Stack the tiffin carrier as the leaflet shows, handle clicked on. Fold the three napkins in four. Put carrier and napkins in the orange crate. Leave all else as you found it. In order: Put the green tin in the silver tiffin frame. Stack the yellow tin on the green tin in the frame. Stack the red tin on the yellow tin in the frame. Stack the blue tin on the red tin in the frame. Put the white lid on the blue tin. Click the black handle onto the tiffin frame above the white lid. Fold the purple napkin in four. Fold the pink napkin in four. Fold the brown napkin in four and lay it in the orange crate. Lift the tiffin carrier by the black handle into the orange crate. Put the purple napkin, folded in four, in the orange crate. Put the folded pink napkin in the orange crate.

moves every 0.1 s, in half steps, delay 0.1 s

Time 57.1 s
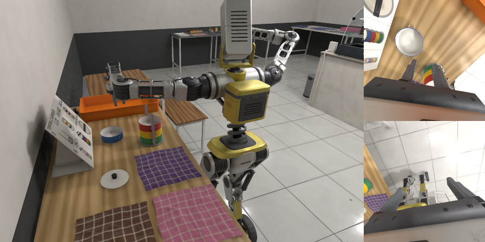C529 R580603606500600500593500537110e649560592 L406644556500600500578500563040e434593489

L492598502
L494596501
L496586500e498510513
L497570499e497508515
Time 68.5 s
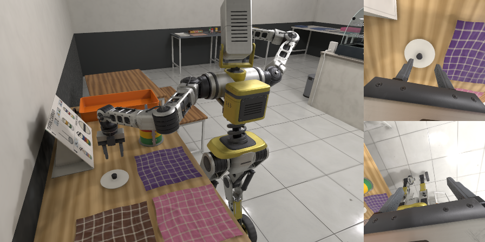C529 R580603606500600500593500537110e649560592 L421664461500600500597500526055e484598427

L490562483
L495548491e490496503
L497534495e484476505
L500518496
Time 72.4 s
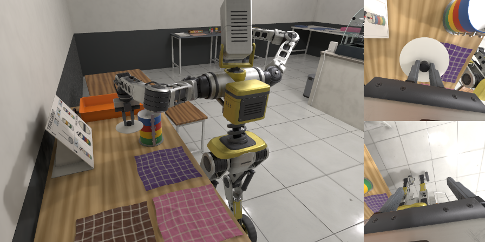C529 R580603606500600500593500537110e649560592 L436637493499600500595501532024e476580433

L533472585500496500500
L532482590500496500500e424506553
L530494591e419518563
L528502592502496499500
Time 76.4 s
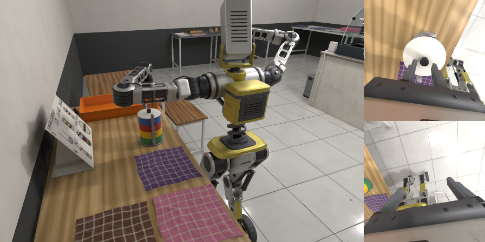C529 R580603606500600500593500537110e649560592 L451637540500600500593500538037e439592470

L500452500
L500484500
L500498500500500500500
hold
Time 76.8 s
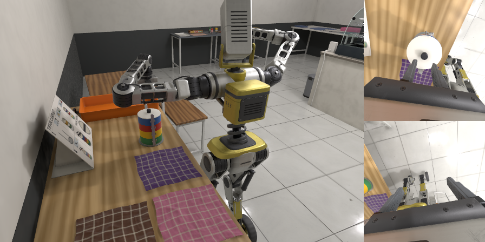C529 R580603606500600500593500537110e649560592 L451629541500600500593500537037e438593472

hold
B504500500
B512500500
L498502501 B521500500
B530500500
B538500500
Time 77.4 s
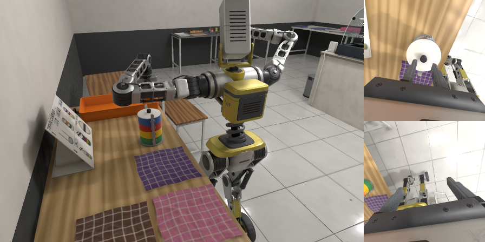C529 R578603610500600500593500537110e648560596 L450629544500600500593500537037e436593476

B545500500
B552500500
B558500500
B562500500
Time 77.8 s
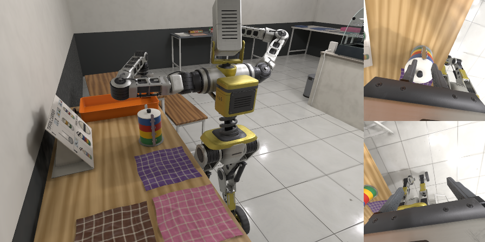C529 R571603628500600500593500537110e641560613 L443629562500600500593500537037e429593493

B566500500
B569500500
B571500501
B572500501
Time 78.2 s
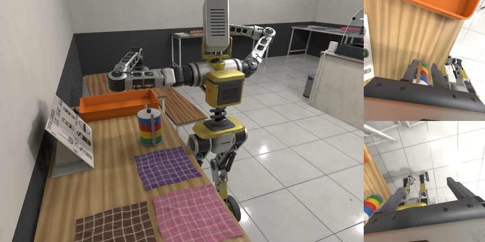C529 R561603654500600500593500537110e631560639 L433629588500600500593500538037e419593519

B572500500
B570500500
B567500500
B564500500
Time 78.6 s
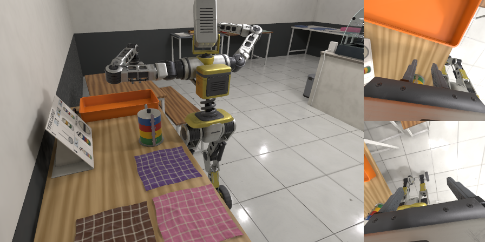C529 R551603679500600500593500537110e619560668 L422629613500600500593500538037e408593548

B559500500
B554500500
B548500500
B541500500
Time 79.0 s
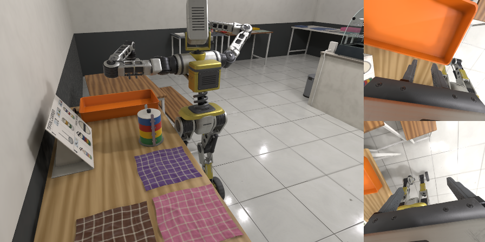C529 R540603706500600500593500537110e610560691 L412629640500600500593500538037e398593571

B532500500
B524500500
B516500500
B508500500
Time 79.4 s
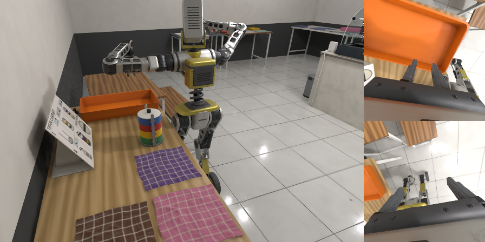C529 R534603720500600500593500537110e604560705 L406629654500600500593500538037e393593585

hold
hold
hold
hold
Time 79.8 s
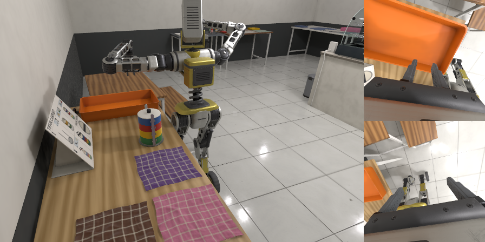C529 R534603721500600500593500537110e603560707 L406629655500600500593500538037e392593587

hold
B506500500
B518500500
B533500500
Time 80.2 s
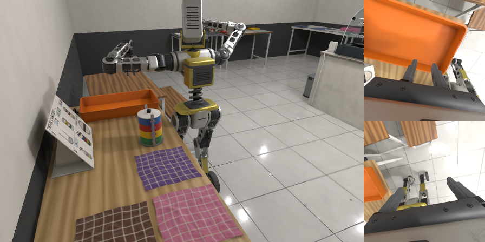C529 R534603722500600500593500537110e603560707 L405629656500600500593500538037e392593588

B546500500
B555500500
B560500499
B560500499
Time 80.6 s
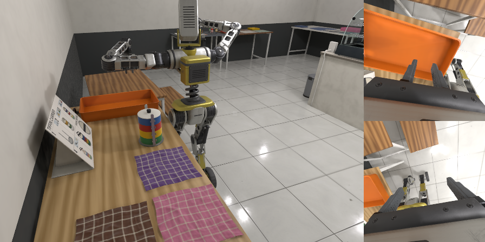C529 R527603738500600500593500537110e597560724 L399629672500600500593500538037e385593604

B556500500
B547500500
B536500500
B522500500
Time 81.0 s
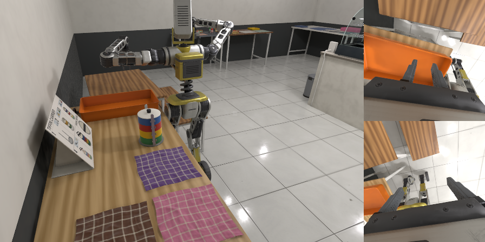C529 R518603761500600500593500537110e588560746 L390629695500600500593500537037e376593626

hold
hold
hold
hold
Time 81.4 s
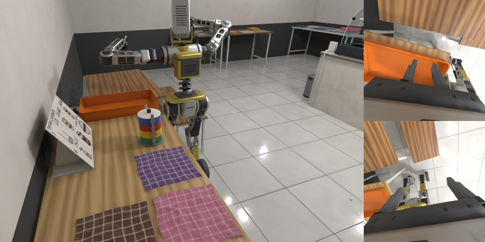C529 R516603766500600500593500537110e586560751 L388629700500600500593500538037e374593632

hold
hold
hold
R500502500 L500502500
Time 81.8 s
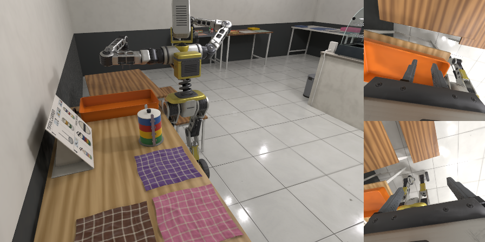C529 R516603766500600500593500537110e586560751 L388629700500600500593500537037e374593631

R500512500e500510500 L500512500e500512500
R500526500e500526500 L500526500e500528500
R500540500e500540500 L500540500e500538500
R500550500e501548502 L500552500e501540497
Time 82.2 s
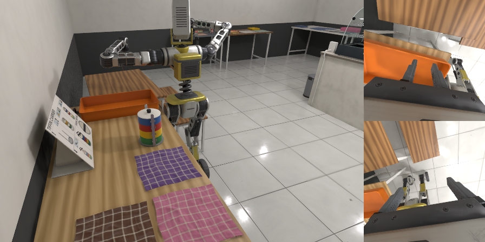C529 R516607766500600500593500537110e586562751 L388633700500600500593500537037e374595631

R500554500e501548502 L500554500e502542496
R500546500e500544500 L500546500e500544500
R500542500e500542500 L500540500e500544500
R500540500e500542500 L500540500e500542500
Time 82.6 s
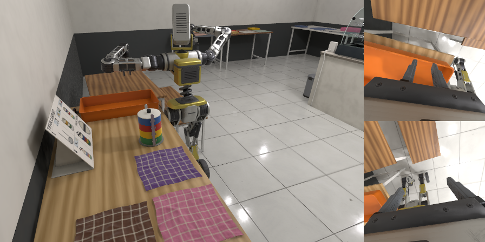C529 R516618766500600500593500537110e586572751 L388644700500600500593500538037e375604631

R500542500e500542500 L500542500e500542500
R500542500e500542500 L500542500e500542500
R500534500e499538498 L500534500e499542503
R500520500e497528499 L500520500e499536505
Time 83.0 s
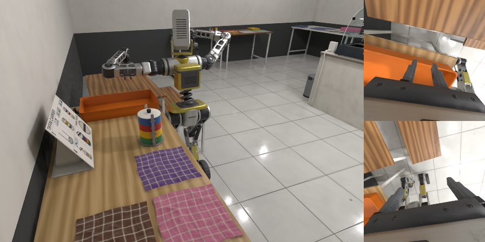C529 R516627766500600500593500537110e586581751 L388653700500600500593500537037e375613631

hold
hold
R500500500
hold
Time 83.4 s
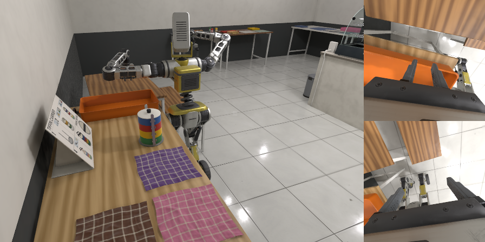C529 R516628766500600500593500537110e586585751 L388654700500600500593500537037e374618631

hold
L492502491
L482502481
L469502467500502500500
L461504456
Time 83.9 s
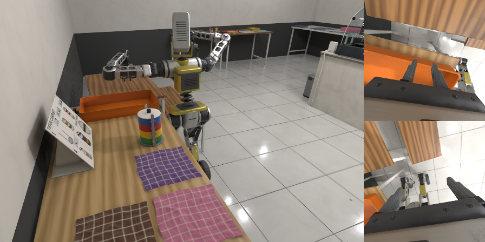C529 R516628766500600500593500537110e586585751 L386654698500600500593500538037e376616628

L449506444500504500500e543456434
L442508436500504500497
L438508432500504500500
L437506430500504500500
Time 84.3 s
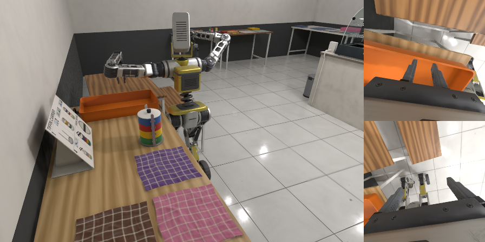C529 R516628766500600500593500537110e586585751 L376655686500600500594500535033e384608615

L437506430
L437508430498504501500
L438508432
L438506432501504502500
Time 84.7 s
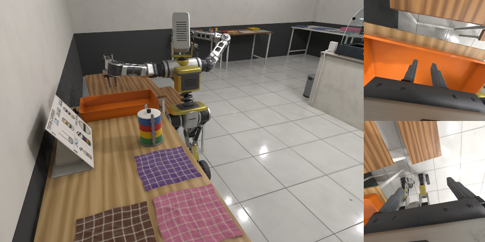C529 R516628766500600500593500537110e586585751 L363657672501600500594499533034e393603606

L438506432501504502500
L437508430498504501500e510504490
L437510430498504501500e505510493
L438510432500506500500
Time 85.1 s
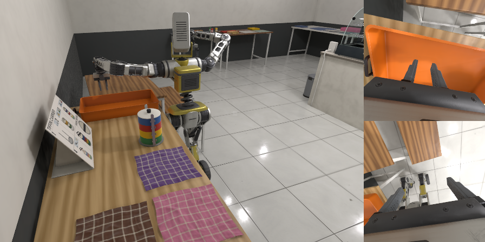C529 R516628766500600500593500537110e586585751 L349658657500600500595500530034e397603603

L438508432500506500500
L438510432498506501497
L438510432498506501500
L438510432
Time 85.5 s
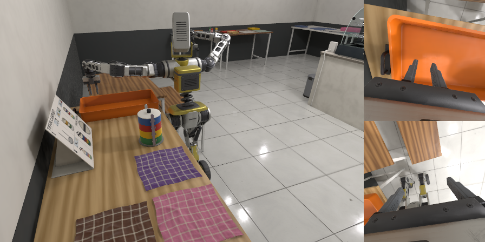C529 R516628766500600500593500537110e586585751 L336661642501600500596499526031e396605603

L438510432501504502500
L438512432501506502500
L437514435498506501500
L436514438498506501500
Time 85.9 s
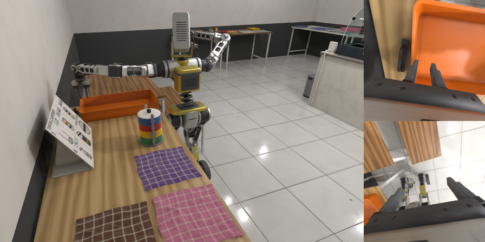C529 R516628766500600500593500537110e586585751 L323663627500600501597499523031e392607606

L442516448
L451516459
L462514471
L472512479
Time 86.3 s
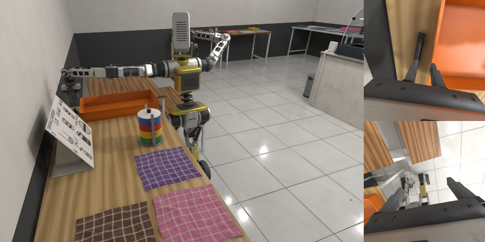C529 R516628766500600500593500537110e586585751 L311666616501600500598499520031e383612616

L485508490
hold
hold
hold
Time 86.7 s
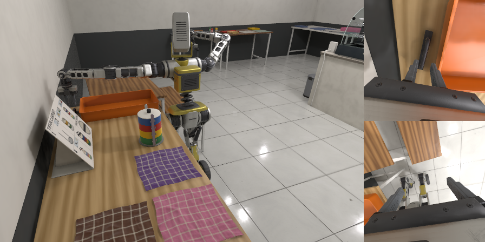C529 R516628766500600500593500537110e586585751 L307668613500600500598500520031e379615622

L498506501
L498514501
L497524502
L497530502
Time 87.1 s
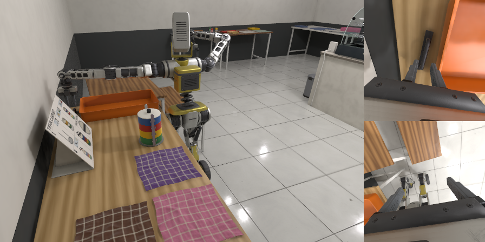C529 R516628766500600500593500537110e586585751 L307669613500600500598500520031e379615622

L497540502
L498546501
L498548501
L500548500
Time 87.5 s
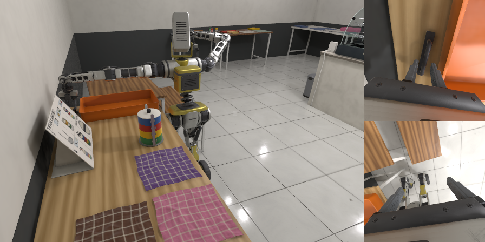C529 R516628766500600500593500537110e586585751 L307677613500600500598500520031e378618624

L500544500
L499536498
L499524498
L498518501
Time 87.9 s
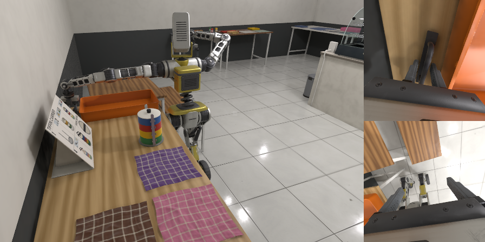C529 R516628766500600500593500537110e586585751 L307687613500600500598500520031e377621626

hold
hold
hold
L502500499500500500469
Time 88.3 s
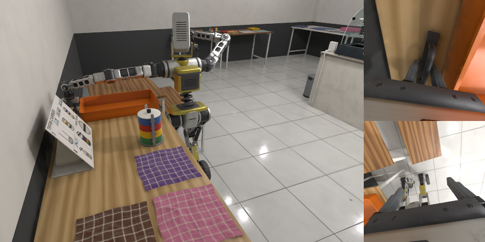C529 R516628766500600500593500537110e586585751 L306689613500600500598500520031e376622627

hold
hold
hold
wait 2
L500488500
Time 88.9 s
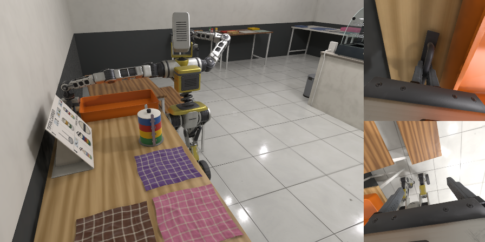C529 R516628766500600500593500537110e586585751 L306689613500600500598500520010e376622627

L500472500
L500454500
L500440500
L501426502
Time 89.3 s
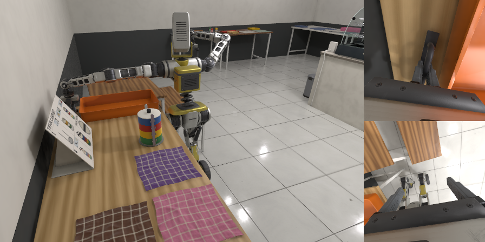C529 R516628766500600500593500537110e586585751 L306683613500600500598500520010e377620625

L501414502
L509410511
L519418521
L533440537500498500500
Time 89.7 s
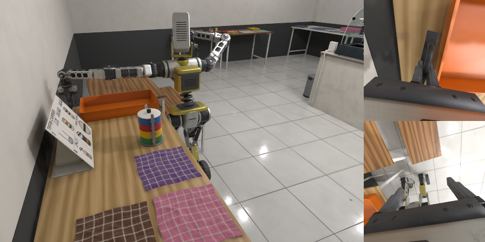C529 R516628766500600500593500537110e586585751 L307666614500600500598500520010e379615622

L546464552502494499500
L557480562502494499500
L562486568502494499500
L566490570502494499500
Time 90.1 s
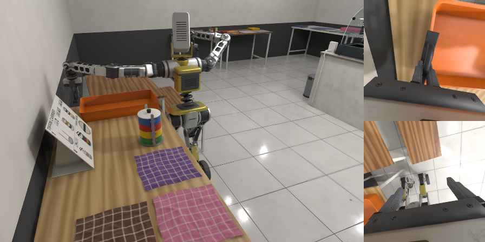C529 R516628766500600500593500537110e586585751 L316656624499600499597501523010e387609611

L566490570502494499500
L564488571501494497500
L563484572501494497500
L563482572
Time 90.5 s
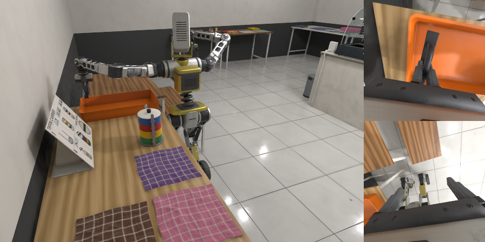C529 R516628766500600500593500537110e586585751 L329654638499600499596501527010e393607605

L563480570502496499500
L563478570502496499500
L562478571
L561476569501498497500
